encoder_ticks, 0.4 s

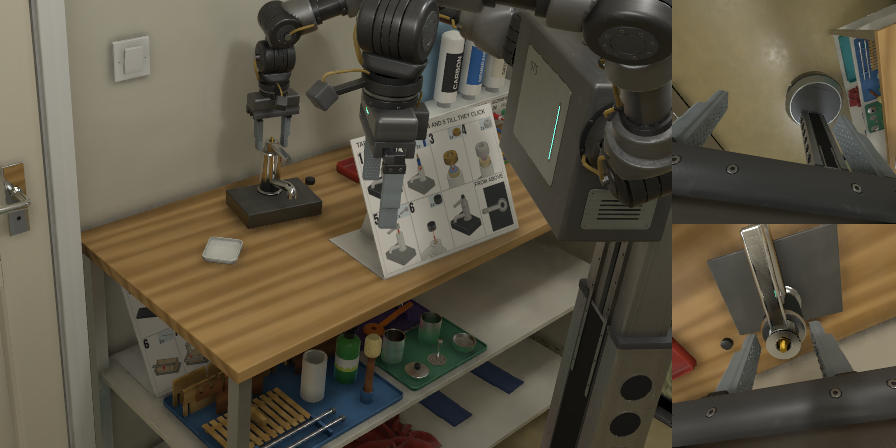R joints 97 54 -122 70 -66 12 -3, 534 -554 983, 0 0 -100, 94 35 0, 52. L joints -26 146 35 90 -84 49 123, 481 411 1371, 0 0 -100, 0 -100 0, 110. Torso joints 856. Base. Camera 693 1381 1890, -14 -86 -50, -99 12 8
3149,2668,658,2847,1297,2190,2011,52,1755,3715,2443,3067,1092,2603,3444,110,856,0,0,2048

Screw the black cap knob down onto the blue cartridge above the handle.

3220,2686,664,2881,1229,2195,1981,44,1755,3715,2444,3067,1092,2603,3444,110,856,0,0,2048
